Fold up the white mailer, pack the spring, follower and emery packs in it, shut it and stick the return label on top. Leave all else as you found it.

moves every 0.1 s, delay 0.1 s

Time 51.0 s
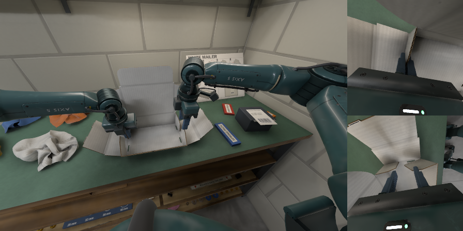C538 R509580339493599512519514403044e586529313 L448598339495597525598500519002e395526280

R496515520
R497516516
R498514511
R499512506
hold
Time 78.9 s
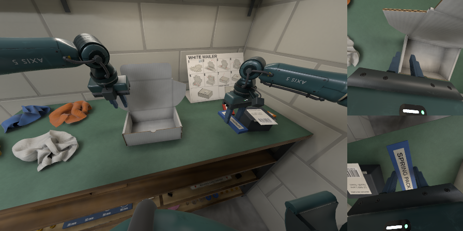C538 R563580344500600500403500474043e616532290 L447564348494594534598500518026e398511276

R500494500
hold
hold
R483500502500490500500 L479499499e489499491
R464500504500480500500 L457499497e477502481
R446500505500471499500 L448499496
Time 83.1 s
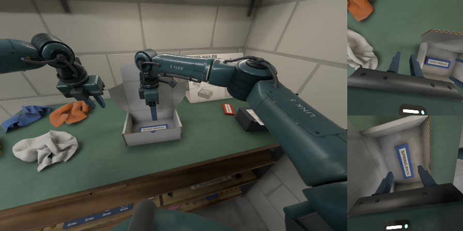C538 R480578350501600500518500402066e549527319 L425564347494594534598500517026e386514266

R551499509500498498500
R559499511501497497500
R566500511501496496500
R574500512501496496500
R580500513501496496500e555499482
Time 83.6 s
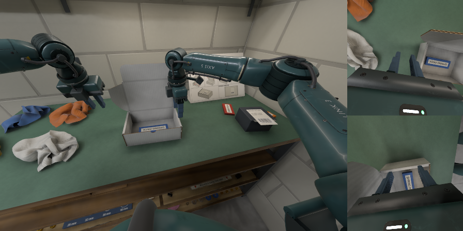C538 R509577355505600502524501403066e572527317 L425564347494594534598500517026e386514266

R583499514501496496500
R585499514501496496500
R586500514501496495500
R588500515501496495500
R586500515501496496500
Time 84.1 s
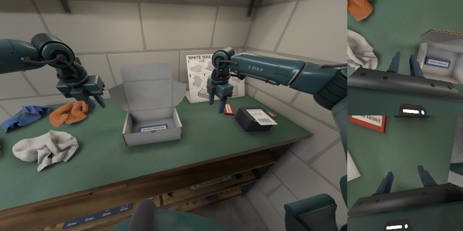C538 R554577362512599505531501405066e600529305 L425564347494594534598500517026e386514266

R584499514501496496500e525502478
R580499514501496495500
R576499513502496496500
R570500512502497496500
R563500512501497496500
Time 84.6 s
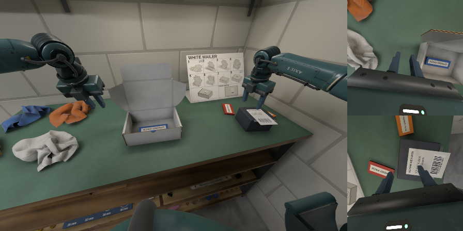C538 R599577369518598508538500408066e613531294 L425564347494594534598500517026e386514266

R554499511501497497500
R545499509501498497500
R533499506501498497500
R521500505
R511506504
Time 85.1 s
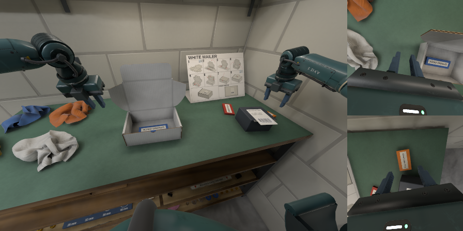C538 R627576374523597510543499410066e613533293 L425564347494594534598500517026e386514266

R504518503
R500520501
R500511500
hold
hold
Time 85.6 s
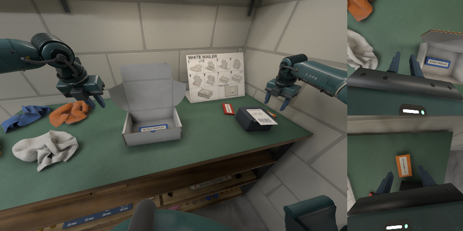C538 R630583375523597511543500410066e613535294 L425564347494594534598500517026e386514266

hold
R500509502500502500500
R501519504500505500500
R502525504500505500500
R502526503500505500500
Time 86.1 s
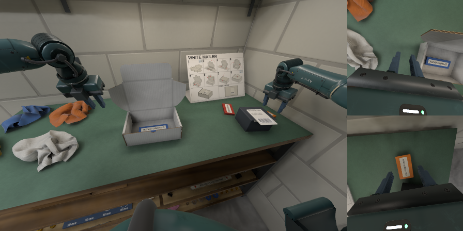C538 R630588376524597510539500408066e612536295 L425564347494594534598500517026e386514266

R502523502
R500519501
R500515500
R500512500
R500506500
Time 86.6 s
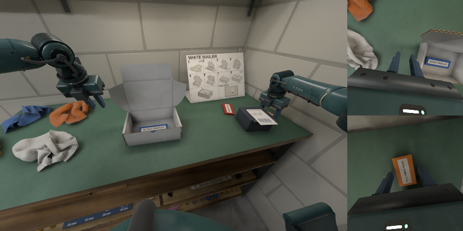C538 R631599377524597509536500407066e611540297 L425564347494594534598500517026e386514266

R500502500
hold
R500500500501500500469
hold
R500500500500500500500
hold
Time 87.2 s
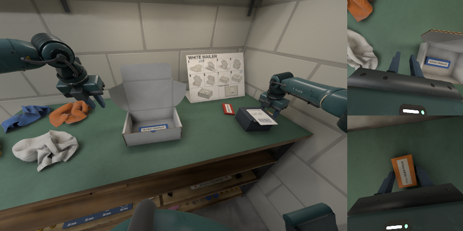C538 R631600377524597510536500407054e612541296 L425564347494594534598500517026e386514266

hold
hold
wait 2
R500487500
R500473500e500487499
R500461500
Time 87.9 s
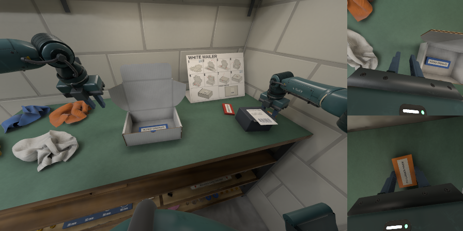C538 R631598377524597509536500407048e611540296 L425564347494594534598500517026e386514266

R499457501
R500461500
R500470500
R500483500
hold
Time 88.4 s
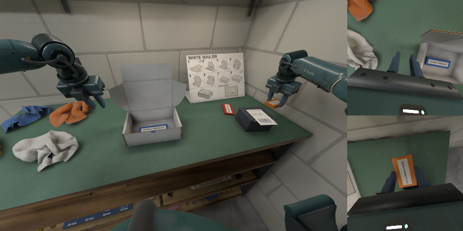C538 R631578377524597509536500407048e610533297 L425564347494594534598500517026e386514266

hold
hold
R490500498 L476500496
R480500495500501500500 L456500493
R471498493 L466501494
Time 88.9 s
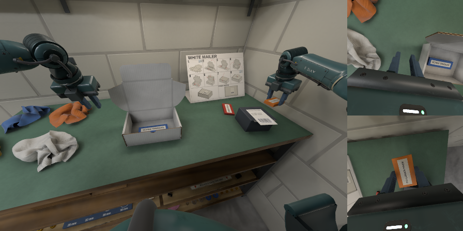C538 R628577376524597509536500407048e610532296 L418564346494594534598500518026e384515264

R466499492500501500500 L489500498
R462501491
R458501490499502501500
R452500489
R449500488500502500500e496495503
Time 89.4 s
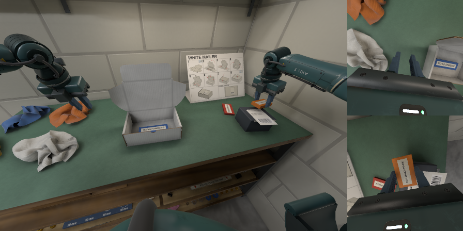C538 R607577371525597509533500406048e613532294 L413564345494594534598500517026e381517260

R447500488500502500500e493494506 L500500500
R445500488e490495509
R444500488499501501500
R445500488500502500500
R445500488500502500500
